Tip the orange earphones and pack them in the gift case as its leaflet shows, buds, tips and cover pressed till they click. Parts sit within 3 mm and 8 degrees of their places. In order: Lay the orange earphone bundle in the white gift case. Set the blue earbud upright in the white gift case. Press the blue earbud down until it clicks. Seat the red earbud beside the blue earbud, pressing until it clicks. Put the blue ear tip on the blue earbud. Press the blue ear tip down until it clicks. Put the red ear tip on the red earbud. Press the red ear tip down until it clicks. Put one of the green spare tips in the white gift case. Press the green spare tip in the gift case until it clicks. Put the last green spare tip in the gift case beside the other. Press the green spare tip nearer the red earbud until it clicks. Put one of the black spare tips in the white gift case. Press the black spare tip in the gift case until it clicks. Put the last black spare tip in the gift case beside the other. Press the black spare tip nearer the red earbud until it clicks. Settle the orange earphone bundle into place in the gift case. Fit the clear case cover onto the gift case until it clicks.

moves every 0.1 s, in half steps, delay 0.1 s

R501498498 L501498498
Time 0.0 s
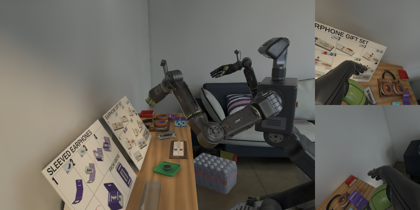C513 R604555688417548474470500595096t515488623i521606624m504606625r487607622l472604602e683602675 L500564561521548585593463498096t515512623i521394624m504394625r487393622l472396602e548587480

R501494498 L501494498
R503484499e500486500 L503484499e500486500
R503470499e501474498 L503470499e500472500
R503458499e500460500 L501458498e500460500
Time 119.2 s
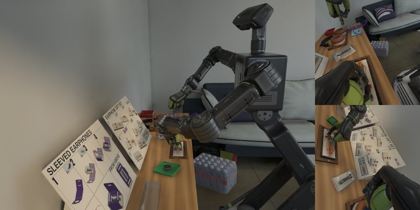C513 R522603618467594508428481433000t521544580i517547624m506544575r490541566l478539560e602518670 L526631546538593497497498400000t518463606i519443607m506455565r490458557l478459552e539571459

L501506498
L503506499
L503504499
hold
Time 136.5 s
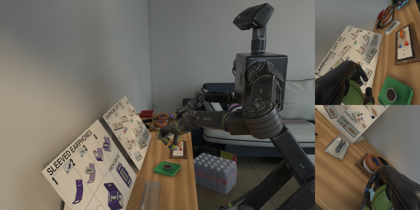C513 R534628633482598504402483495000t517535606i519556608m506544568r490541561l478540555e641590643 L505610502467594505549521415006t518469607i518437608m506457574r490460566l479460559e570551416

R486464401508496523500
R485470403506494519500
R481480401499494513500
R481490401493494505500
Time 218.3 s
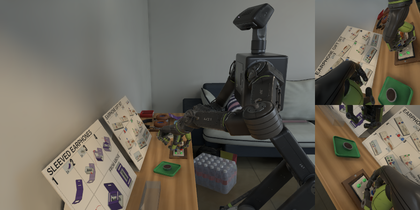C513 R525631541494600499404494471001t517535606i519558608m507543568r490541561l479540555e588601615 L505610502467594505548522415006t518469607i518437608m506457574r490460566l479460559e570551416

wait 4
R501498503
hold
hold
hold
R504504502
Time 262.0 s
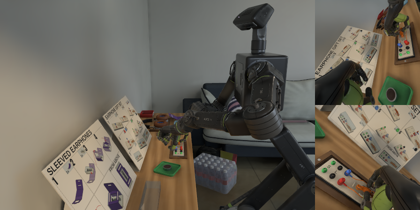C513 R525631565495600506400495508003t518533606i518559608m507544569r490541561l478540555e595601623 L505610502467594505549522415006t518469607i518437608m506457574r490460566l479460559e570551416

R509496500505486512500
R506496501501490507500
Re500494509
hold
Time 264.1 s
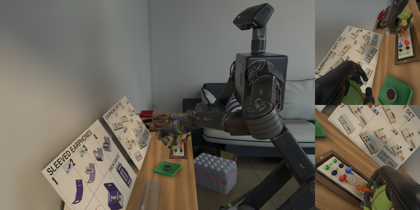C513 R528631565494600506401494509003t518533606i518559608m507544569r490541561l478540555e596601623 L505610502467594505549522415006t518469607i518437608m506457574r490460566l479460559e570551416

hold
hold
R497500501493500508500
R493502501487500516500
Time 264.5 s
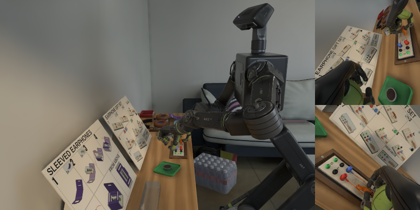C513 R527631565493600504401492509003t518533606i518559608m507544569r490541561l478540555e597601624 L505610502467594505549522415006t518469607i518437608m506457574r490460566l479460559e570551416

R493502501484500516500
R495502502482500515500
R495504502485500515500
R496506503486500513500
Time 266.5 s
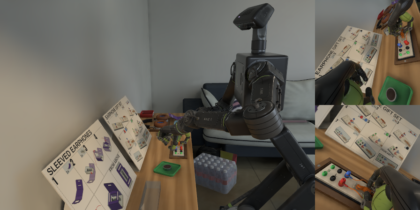C513 R524633564477597489403478511003t518534606i518559608m507544569r490541561l478540555e605601629 L505610502467594505549522415006t518469607i518437608m506457574r490460566l479460559e570551416

Rt500497501i500504500m500500502
Rm499500502r500500502l501499503
Rt500497501m499500504r500500502l500500502
Rt500497501m500500503
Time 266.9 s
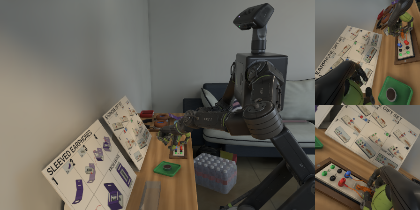C513 R524634564477597489403478511006t518532606i518563608m506544572r490541564l479539559e605601629 L505610502467594505549522415006t518469607i518437608m506457574r490460566l479460559e570551416

Rr500499501
Rt499497502r500499501
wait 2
R502496501
R502492501
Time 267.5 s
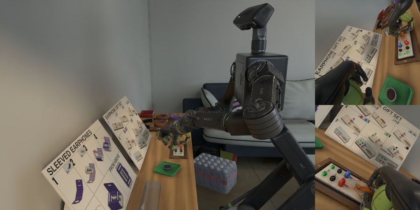C513 R524633564477597490403479511008t517530607i518563608m506544574r490540566l479539560e605601629 L505610502467594505549522415006t518469607i518437608m506457574r490460566l479460559e570551416

R501486503499500502500
R501480503t500501500
R502476501t500502499
R502474501
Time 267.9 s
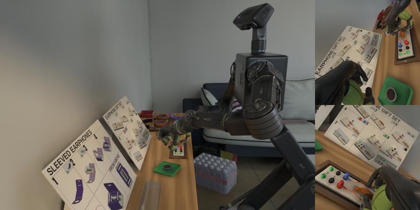C513 R524630564477597489403478511009t517530607i518563608m506544574r490540566l479539560e604601629 L505610502467594505549522415006t518469607i518437608m506457574r490460566l479460559e570551416

R502482501
hold
R502498501
hold
R502496501 L500498496500498500500
R502480501t501502499i500497499m500500499r500500499l500500499 L491496470502486501500
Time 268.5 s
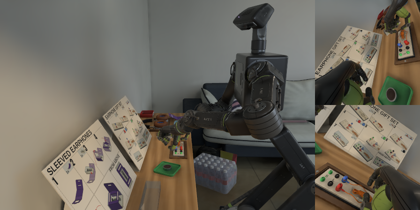C513 R524628564477597489403478511008t517531607i518563608m506544574r490540566l479539560e604600629 L505610502467594505549522415006t518469607i518437608m506457574r490460566l479460559e571551416

R502464505502498501500t501500500i499500500m499500500r499500500l501500500 L483496443504472500500
R499460527507488504500i499500500l501500500 L479496429506466501500
R499464552514476508500i500501500m500500501r500500501l500500501e496456573 L479496427506464501500
R498466565515468510500 L478496428504464500500
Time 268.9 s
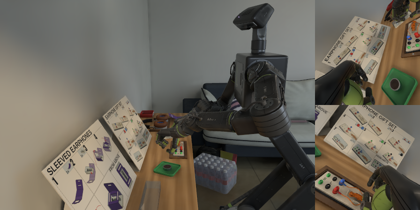C513 R524621568476597491403476504007t518531606i518563608m506544574r490540566l479539559e602596636 L501610489466594502565525428006t518469607i518437608m506457574r490460566l479460559e577547412

R499468568517466511500 L478496428504466500500
R497468567517466511500 L479498431506468497500
R498468565518466510500 L479500434511470492500
R497470567518466505500 L480502437517474489500
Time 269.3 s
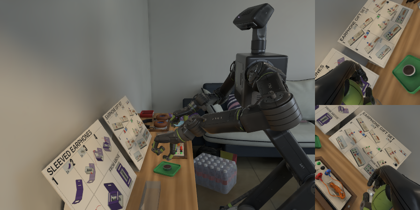C513 R523615582469595497408469476008t518531606i518563608m506544574r490540566l479539560e605580655 L496610473468595498581526447006t518469607i518437608m506457574r490460566l479460559e581542410

R496468569517466502500 L481504439518476487500
R495468571518466501500 L480506441519476486500
R495468571518466501500 L481506444520476484500
R495466572518468501500 L482506442521476486500
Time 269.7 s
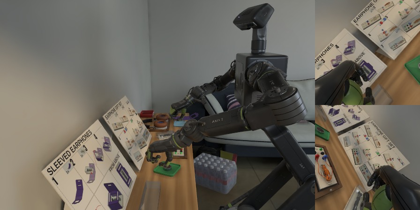C513 R522608597468595502418473450008t518531606i518563608m506544574r490540566l479539560e608560667 L492611460478597507592523467006t518469607i518437608m506457574r490460566l479460559e582539410

R497468567516470500500 L481506439521476486500
R499478543510480499500 L481506439519476486500
L482506445519478486500
L491504467512486491500
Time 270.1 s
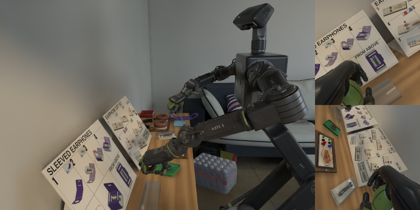C513 R521603609467594505429479433008t518531606i518563608m506544574r490540566l479539560e611550671 L488613448486597519598516487006t518469607i518437608m506457574r490460566l479460559e582539410

L497498489
hold
hold
hold
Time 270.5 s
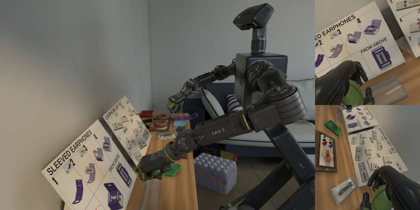C513 R521603608468595505429479433008t518531606i518563608m506544574r490540566l479539560e611550671 L487614445488597522599514492006t518469607i518437608m506457574r490460566l479460559e582539410

hold
hold
L504498502
hold
hold
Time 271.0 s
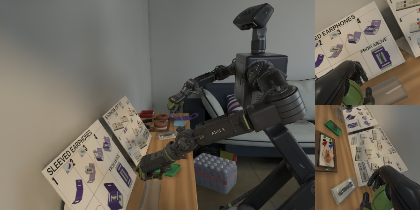C513 R521603608468595505429479433008t518531606i518563608m506544574r490540566l479539560e611550671 L487614445488597522599514492006t518469607i518437608m506457574r490460566l479460559e582539410

L502498501
hold
Lt500501501i500499502m500500501
Lt500507509i499490511m499499511r500500503l500501501
Lt501520516i500474517m498490531r499498527l501503515
Lt501534515i502466513m498462546r497473551l499491538
Lt499531508i504473504m498441536r497446549l493459546
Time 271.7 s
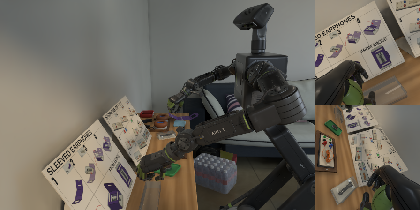C513 R521603608468595505429479433008t518531606i518563608m506544574r490540566l479539560e611550671 L487614445488597522599514492047t519489623i518410626m504445609r489457597l480463579e582539410

Lt498522500m500450516r498438525l491438527
Lt497510498i502493498l495450504
Lm500491500r501483498
Lm500497500r500495499l501491495
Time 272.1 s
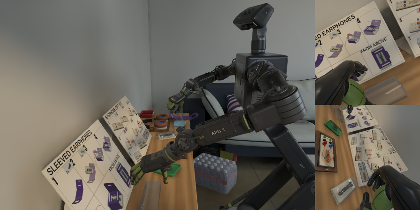C513 R521603608468595505429479433008t518531606i518563608m506544574r490540566l479539560e611550671 L487614445488597522599514492096t516511623i521395624m504395625r487395622l473403606e582539410

Ll500494497
Lt500501500r500499500l499494497
Ll499495498
hold
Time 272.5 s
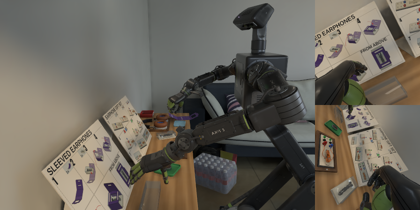C513 R521603608468595505429479433008t518531606i518563608m506544574r490540566l479539560e611550671 L487614445488597522599514492096t515513623i521394624m504394625r487393622l472397603e582539410

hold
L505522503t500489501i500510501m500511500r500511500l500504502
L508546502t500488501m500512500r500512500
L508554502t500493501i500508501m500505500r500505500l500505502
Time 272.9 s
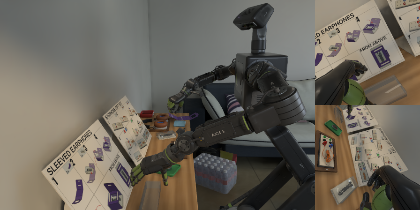C513 R521603608468595505429479433008t518531606i518563608m506544574r490540566l479539560e611550671 L488619446488597522599514492085t515503624i521403625m504403625r488403622l473402606e581541410

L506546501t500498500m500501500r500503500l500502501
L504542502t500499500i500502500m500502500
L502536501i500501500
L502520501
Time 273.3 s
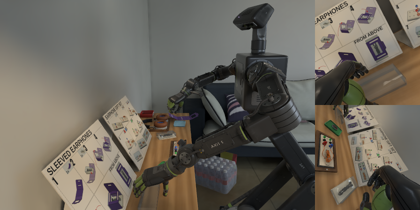C513 R521603608468595505429479433008t518531606i518563608m506544574r490540566l479539560e611550671 L488629446488597522599514492080t515501624i521406625m504405625r488405622l473404607e579546412

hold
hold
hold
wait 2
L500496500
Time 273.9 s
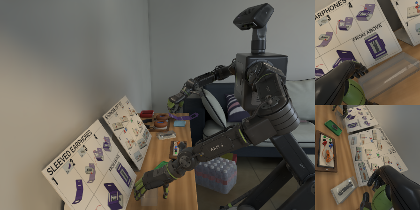C513 R521603608468595505429479433008t518531606i518563608m506544574r490540566l479539560e611550671 L488630446488597522599514492080t515501624i521406625m504406625r488405622l473404607e579547412

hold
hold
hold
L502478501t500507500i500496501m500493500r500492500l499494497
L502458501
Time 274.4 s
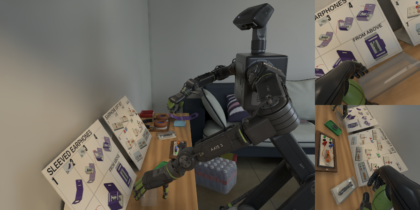C513 R521603608468595505429479433008t518531606i518563608m506544574r490540566l479539560e611550671 L488629446488597522599514492080t515501624i521405626m504405625r488405622l473404607e579546411

L502448501i500494500m500494500
L504448502
L504450502
L502454501
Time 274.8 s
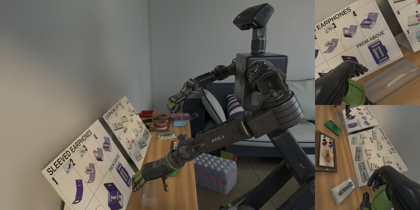C513 R521603608468595505429479433008t518531606i518563608m506544574r490540566l479539560e611550671 L488619446488597522599514492093t515508624i521400626m504398625r488398622l472400605e581540410

L502470501
L502488501
hold
L502498501
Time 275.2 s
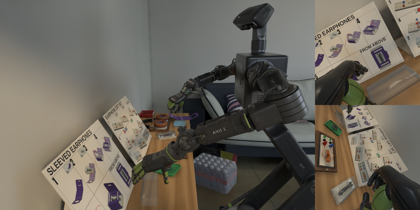C513 R521603608468595505429479433008t518531606i518563608m506544574r490540566l479539560e611550671 L488614446488597522599514492093t515508624i521400626m504398625r488398622l472400605e582538409

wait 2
L501502532500494500500t500495500i500506499m500505500r500504500l500504502
L498506565501490498500
L497510576500490500500t500495500i500502499m500505500r500504500
L496518566499490502500m500501500r500504500
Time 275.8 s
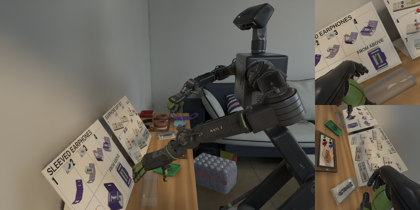C513 R521603608468595505429479433008t518531606i518563608m506544574r490540566l479539560e611550671 L488615454488597522599513497083t515503624i521406625m504403625r488401622l472404606e580543411

L498532545500492500500t500493501i500502501m500503500e479536514
L500546521t500499500i500501500m499500500e484532512
L500548504t500496500i500503500m500501500r500501500
L503548499t500495500i500503500m500501500
